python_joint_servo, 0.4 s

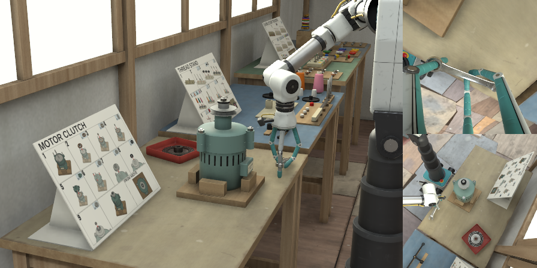R joints 71 78 -109 112 -117 61 -48, 322 -394 29, 1 -11 -99, 4 -99 11, 41, tips 0 -69 199, 2 1 199, -9 -4 194. Torso joints 406. Base. Camera 59 1417 696, 28 -91 -29, -96 -29 1
arm.servo_j([1.242, 1.365, -1.900, 1.956, -2.039, 1.065, -0.840])
arm.gripper.move(0.041)
arm.move_thumb(0.000, -0.069, 0.199)
arm.move_index(0.002, 0.001, 0.199)
arm.move_middle(-0.009, -0.004, 0.194)
torso.move(0.406)
base.move(0.000, 0.000, 0.000)

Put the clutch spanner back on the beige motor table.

arm.servo_j([1.211, 1.390, -1.904, 1.873, -1.902, 0.940, -1.000])
arm.gripper.move(0.038)
arm.move_thumb(0.000, -0.068, 0.199)
arm.move_index(0.000, 0.001, 0.198)
arm.move_middle(-0.006, -0.005, 0.193)
